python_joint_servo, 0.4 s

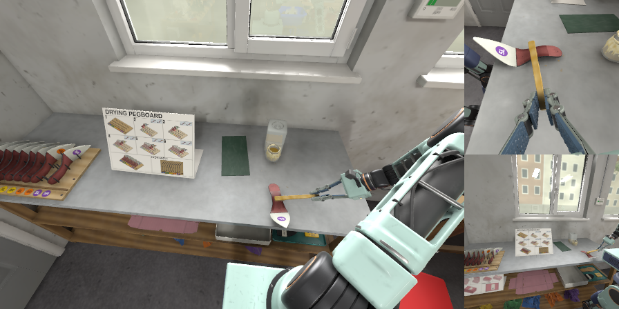R joints 45 61 3 91 34 63 6, 426 -168 51, 5 69 -72, 96 17 23, 13. Torso joints 409. Base. Head 6 49. Camera -2 143 762, 66 7 -75, 10 -99 0
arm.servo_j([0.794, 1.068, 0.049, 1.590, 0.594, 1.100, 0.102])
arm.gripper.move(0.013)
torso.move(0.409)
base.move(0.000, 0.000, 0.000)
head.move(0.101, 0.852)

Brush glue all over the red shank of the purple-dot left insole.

arm.servo_j([0.634, 1.130, -0.027, 1.404, 0.537, 1.241, 0.392])
arm.gripper.move(0.009)
head.move(0.098, 0.850)
